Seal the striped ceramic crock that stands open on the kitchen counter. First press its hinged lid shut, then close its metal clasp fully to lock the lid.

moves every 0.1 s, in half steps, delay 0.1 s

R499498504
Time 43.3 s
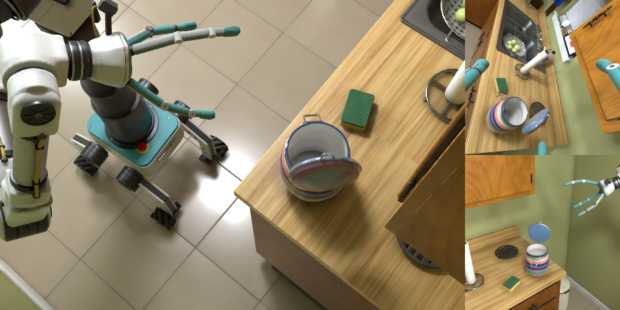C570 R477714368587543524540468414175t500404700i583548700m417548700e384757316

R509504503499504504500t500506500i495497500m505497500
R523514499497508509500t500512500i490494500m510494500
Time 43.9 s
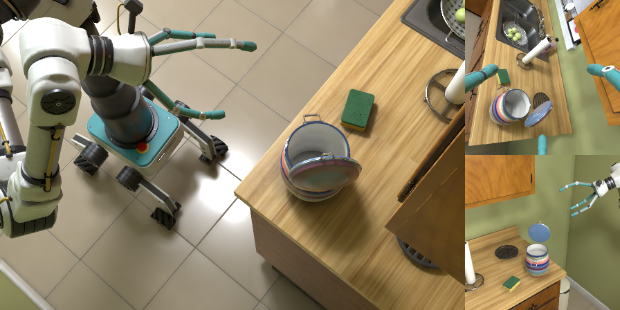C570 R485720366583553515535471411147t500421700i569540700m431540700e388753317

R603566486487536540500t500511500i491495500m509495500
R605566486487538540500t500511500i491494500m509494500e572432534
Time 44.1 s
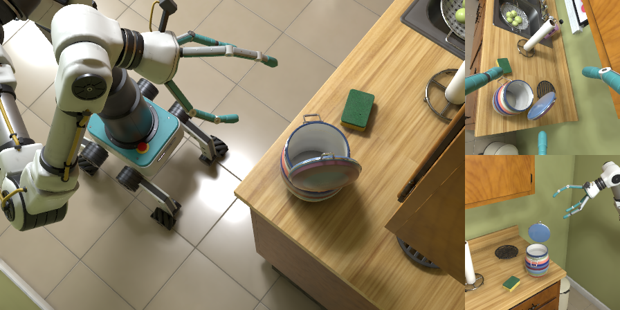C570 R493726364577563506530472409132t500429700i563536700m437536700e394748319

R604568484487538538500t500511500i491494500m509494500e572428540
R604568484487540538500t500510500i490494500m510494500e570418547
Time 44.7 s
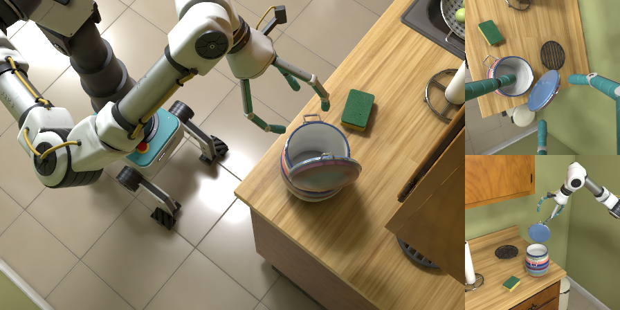C570 R517745357550583477509468406079t500452699i539522699m461522699e414730332

R563540493489522518500
R542528495492516513500
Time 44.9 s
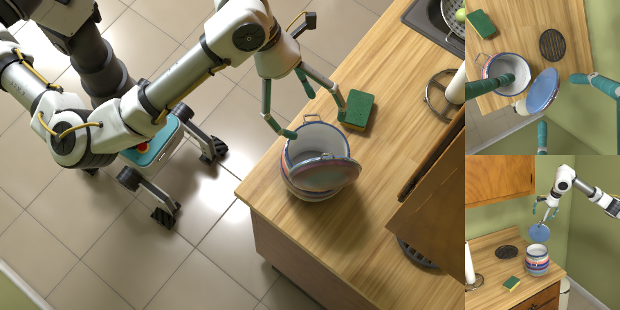C570 R524749356541586470504465406096t500445700i547527700m453527700e421727340

R524516497494510508500
hold
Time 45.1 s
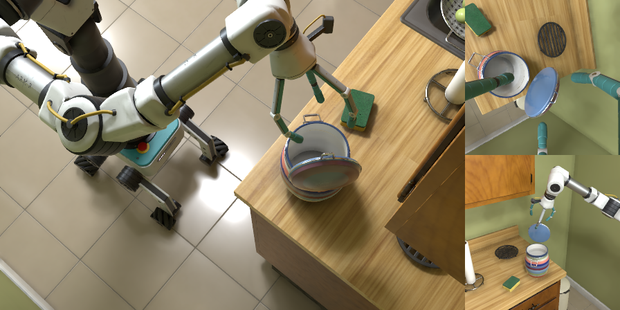C570 R527752355536587466501463407099t500444700i548528700m452528700e426726344

hold
hold
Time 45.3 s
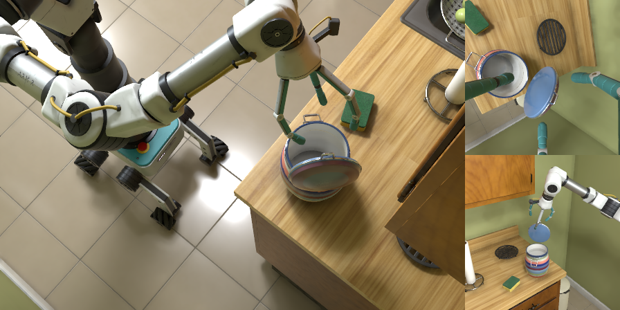C570 R528753354535587465500462407099t500444700i548528700m452528700e427725346

R499498504
hold
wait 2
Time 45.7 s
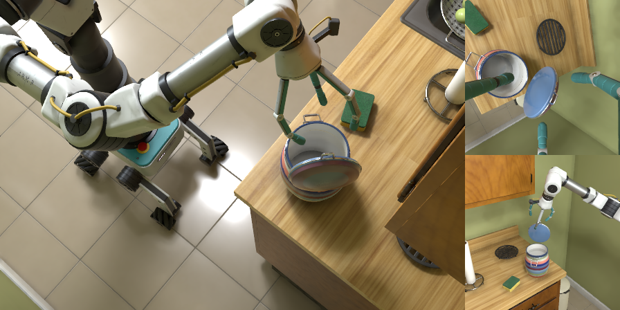C570 R528753354535587465500462407099t500444700i548528700m452528700e427725346

R500498506
R501496508
hold
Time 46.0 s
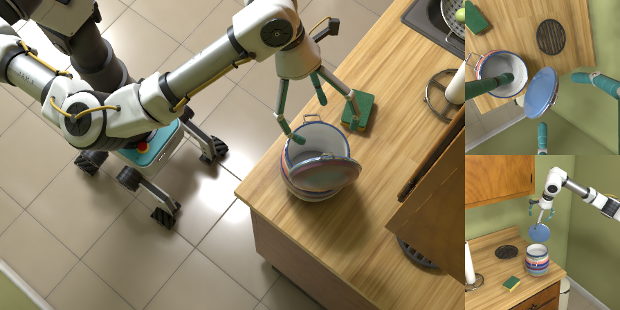C570 R528753354535587465500462407099t500444700i548528700m452528700e427725346

hold
hold
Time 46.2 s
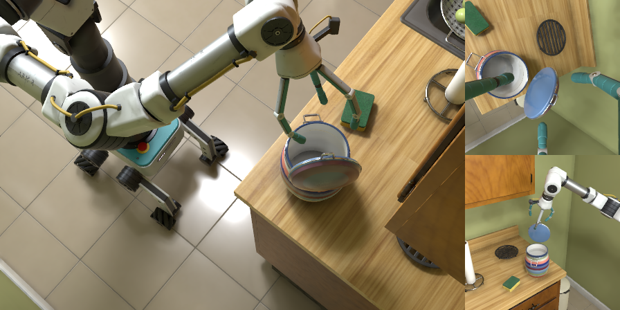C570 R528753355535587465500462407099t500444700i548528700m452528700e427725347

hold
R501508483500502500500
R502520460500504500500t500507499i491495499m509495499
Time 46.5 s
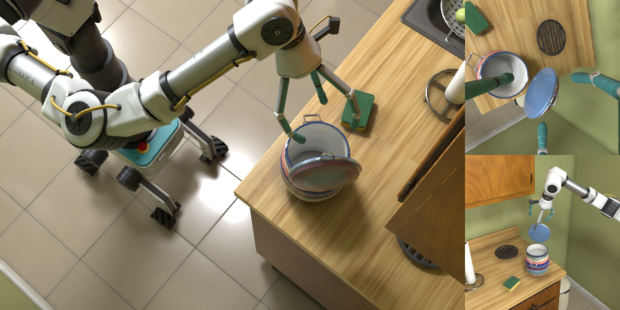C570 R528752355535587465500462407099t500444700i548528700m452528700e427725347

R503532436501506502500t500502500i498499500m502499500
R504536427501506502500t500505500i496497500m504497500
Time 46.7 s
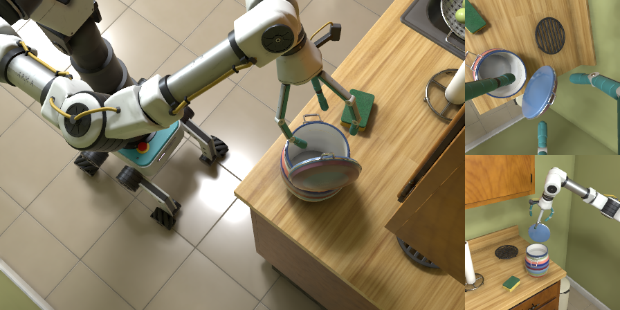C570 R528754351535587464499462407089t500449699i544525699m456525699e427725346

R504542434501506502500t500505500i496498500m504498500
R503546444501504504500t500505500i496497500m504497500
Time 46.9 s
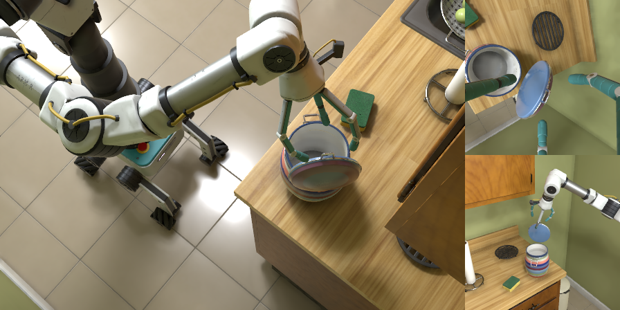C570 R529758345533587464498463407087t500450700i543525700m457525700e426727344

R502552461t500505500i496498500m504498500
R503556476503500503500t500507499i491495499m509495499
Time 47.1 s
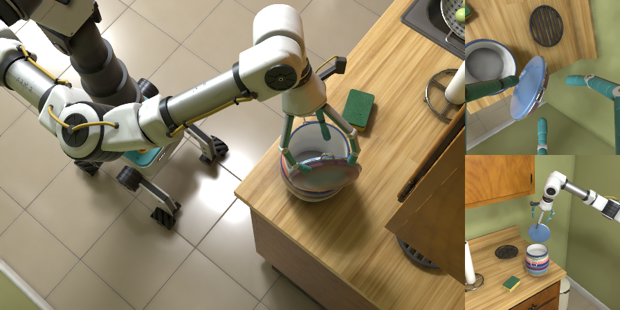C570 R529762340532588464497463407080t500453699i540523699m460523699e425729343

R503556495501496504500t500502500i498499500m502499500
R504548511497492505500t500504500i496497500m504497500
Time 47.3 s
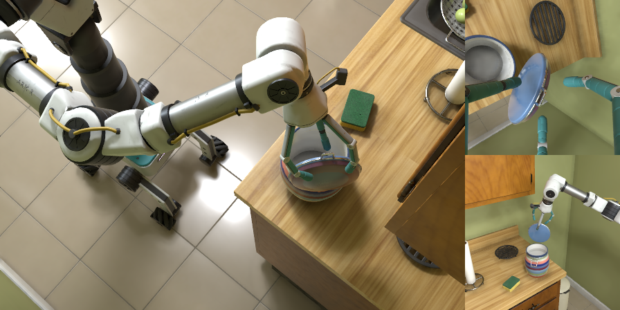C570 R529767338531588465497464407069t500458699i535520699m465520699e425731342

R503534541491486505500t500501501i500500501m500500501
R502520566486480502500e511522507
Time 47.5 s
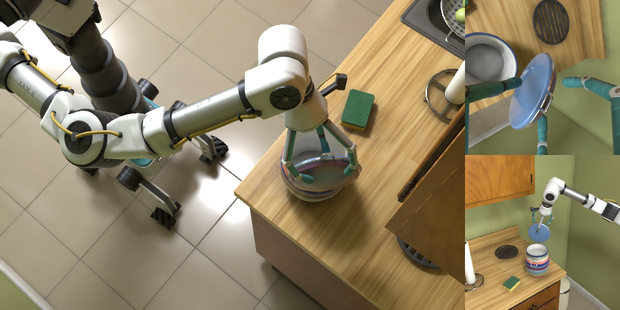C570 R529771338531589465500463407068t500459699i535520699m465520699e425733342

R502512585484478501500
R502514592482476502500
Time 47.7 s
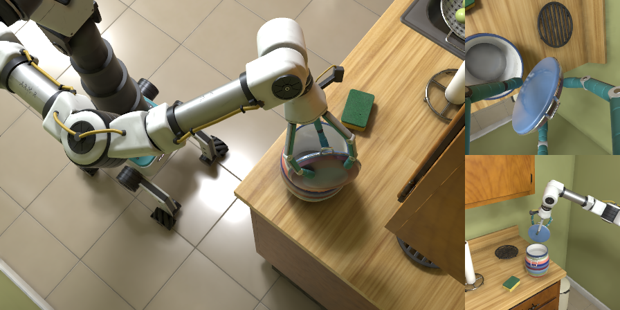C570 R530773344532587463506459409069t500459700i535521700m465521700e425734342

R502526592480476504500
R503536589480474504500m500498499
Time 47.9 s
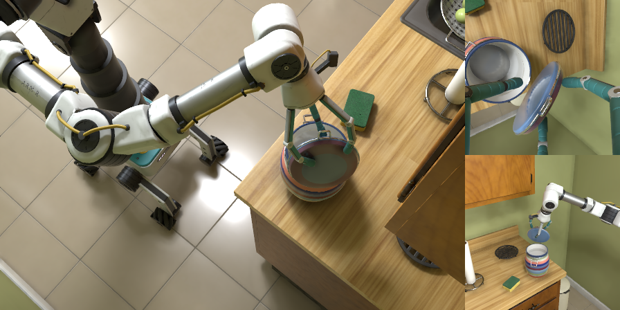C570 R530774351534585461512455412069t500459700i535520700m464521700e426736343

R503546583478474505500
R503548577476472503500
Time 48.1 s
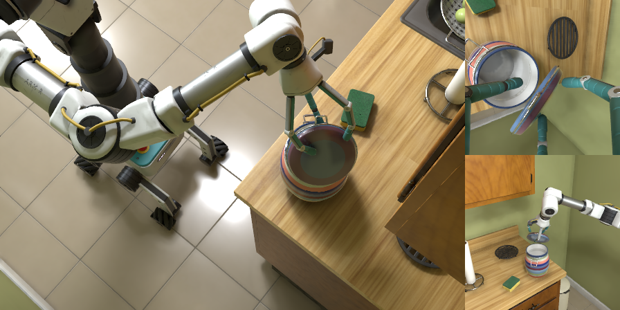C570 R530777358536583458519450416068t500459700i535520700m465520699e428737345

R501548571474472504500m500501500
R501546563472472505500
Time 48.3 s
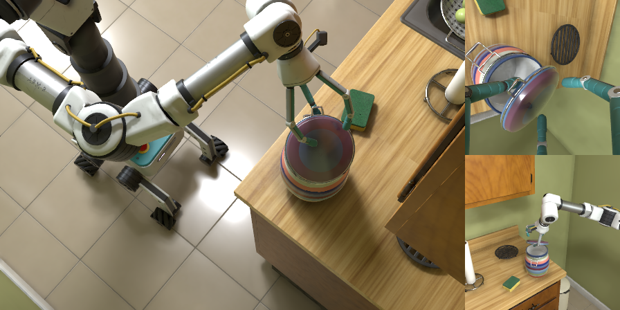C570 R531781364539581456526444421069t500459700i535520700m465519699e429738347

R502544554473472507500
R504544545473472507500
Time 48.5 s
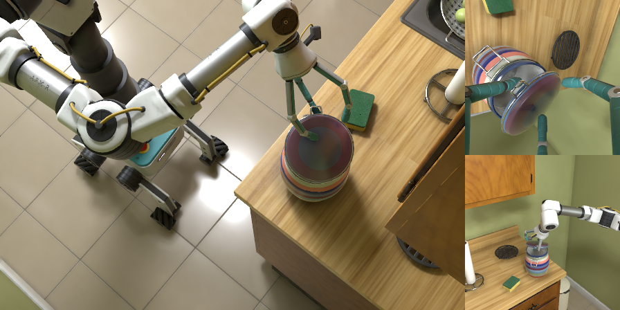C570 R531785368542577452532438428069t500459700i535520700m465520699e430739348

R503542537473474508500t500501499e511520515
R503540529475476508500e507518510
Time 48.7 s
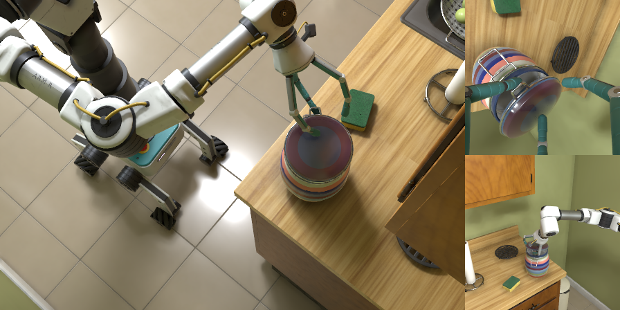C570 R532788372544574450539434436069t500459700i535520700m465520699e431740350

R502532520483482505500
R502522512490490503500t500501500
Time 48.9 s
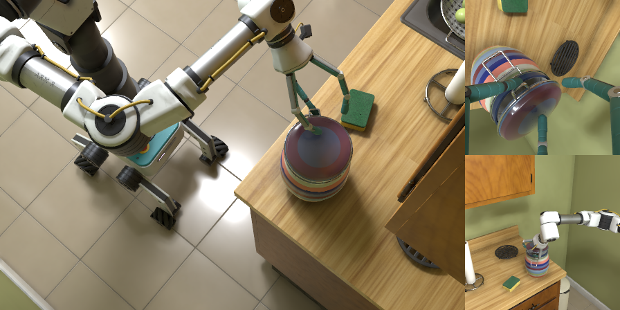C570 R532792373546572448545430444068t500459699i535520700m465520699e432742351

R500512506
R499506503
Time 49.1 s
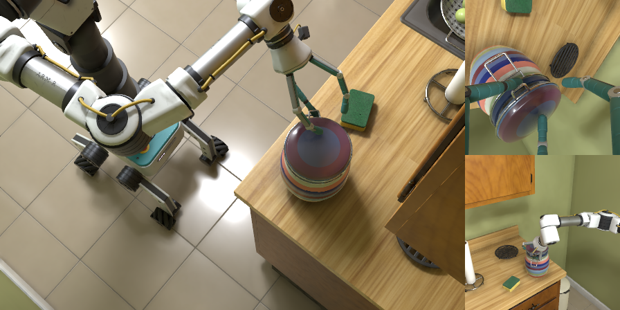C570 R532793374547571447547429447068t500459699i535520700m465520699e433742351

R499504503
R499504503
